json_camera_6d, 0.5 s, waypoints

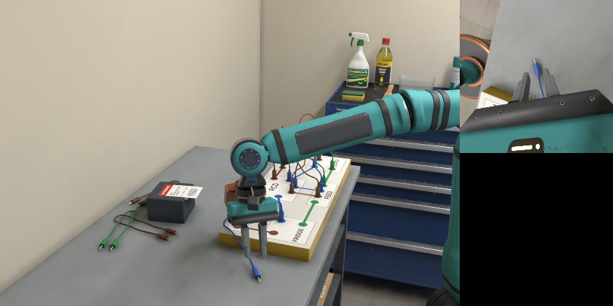R 59 230 1188, 7 99 11, -97 10 -23, 27. Base. Camera 703, -1 -93 -35
{"arm": {"position": [0.059, 0.230, 1.188], "rotation": [0.240, 0.090, -0.967, -0.968, 0.098, -0.231], "gripper": 0.027}, "base": [0.000, 0.000, 0.000]}

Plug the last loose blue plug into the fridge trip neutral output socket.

{"arm": {"position": [0.061, 0.277, 1.206], "rotation": [0.240, 0.090, -0.967, -0.968, 0.098, -0.231], "gripper": 0.027}, "base": [0.000, 0.000, 0.000]}
